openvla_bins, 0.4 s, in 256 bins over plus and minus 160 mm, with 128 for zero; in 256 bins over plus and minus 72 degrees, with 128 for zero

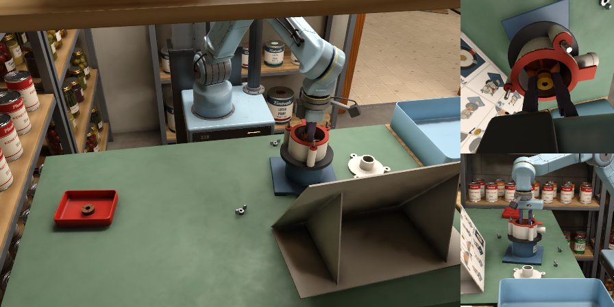R 197 -46 1008, -1 79 61, 3 -61 79, 22. Base. Camera 721, 1 -79 -61

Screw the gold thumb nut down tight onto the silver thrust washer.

122 126 130 126 192 177 0 128 128 128
